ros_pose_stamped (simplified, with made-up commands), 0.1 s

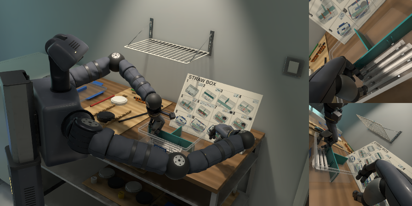R 657 -227 915, 9 49 -87, 14 86 50, 26, tips 15 26 124, 24 67 125, 6 67 125, -10 40 66, -22 39 59. L 487 17 847, -29 4 -96, -84 -49 23, 7, tips 15 -31 124, 15 -63 126, 7 -43 72, -10 -40 65, -21 -39 59. Base. Camera -247 -1222 1705, 46 78 -43, 87 -48 6
right_pose: {position: {x: 0.6573, y: -0.2273, z: 0.9155}, orientation: {x: 0.079, y: 0.963, z: 0.257, w: 0.024}}
right_gripper: {position: 0.0261}
right_thumb: {thumb_x: 0.0146, thumb_y: 0.0262, thumb_z: 0.1243}
right_index: {index_x: 0.0236, index_y: 0.0671, index_z: 0.1254}
right_middle: {middle_x: 0.0065, middle_y: 0.0674, middle_z: 0.1252}
right_ring: {ring_x: -0.0098, ring_y: 0.0404, ring_z: 0.0661}
right_little: {little_x: -0.0217, little_y: 0.0394, little_z: 0.0595}
left_pose: {position: {x: 0.4874, y: 0.0174, z: 0.8469}, orientation: {x: 0.853, y: -0.502, z: -0.135, w: 0.055}}
left_gripper: {position: 0.0067}
left_thumb: {thumb_x: 0.0152, thumb_y: -0.0311, thumb_z: 0.1241}
left_index: {index_x: 0.0155, index_y: -0.0626, index_z: 0.1258}
left_middle: {middle_x: 0.0066, middle_y: -0.0429, middle_z: 0.0721}
left_ring: {ring_x: -0.0100, ring_y: -0.0404, ring_z: 0.0655}
left_little: {little_x: -0.0214, little_y: -0.0388, little_z: 0.0589}
base: {forward: 0.0000, left: 0.0000, turn_left: 0.000}

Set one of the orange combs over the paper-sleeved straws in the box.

right_pose: {position: {x: 0.6572, y: -0.2271, z: 0.9156}, orientation: {x: 0.079, y: 0.963, z: 0.257, w: 0.024}}
right_gripper: {position: 0.0264}
right_thumb: {thumb_x: 0.0148, thumb_y: 0.0260, thumb_z: 0.1243}
right_index: {index_x: 0.0241, index_y: 0.0677, index_z: 0.1257}
right_middle: {middle_x: 0.0065, middle_y: 0.0678, middle_z: 0.1252}
right_ring: {ring_x: -0.0098, ring_y: 0.0406, ring_z: 0.0658}
right_little: {little_x: -0.0215, little_y: 0.0394, little_z: 0.0595}
left_pose: {position: {x: 0.4889, y: 0.0178, z: 0.8538}, orientation: {x: 0.852, y: -0.502, z: -0.135, w: 0.055}}
left_gripper: {position: 0.0065}
left_thumb: {thumb_x: 0.0151, thumb_y: -0.0310, thumb_z: 0.1241}
left_index: {index_x: 0.0158, index_y: -0.0618, index_z: 0.1258}
left_middle: {middle_x: 0.0066, middle_y: -0.0426, middle_z: 0.0736}
left_ring: {ring_x: -0.0100, ring_y: -0.0405, ring_z: 0.0664}
left_little: {little_x: -0.0212, little_y: -0.0389, little_z: 0.0591}
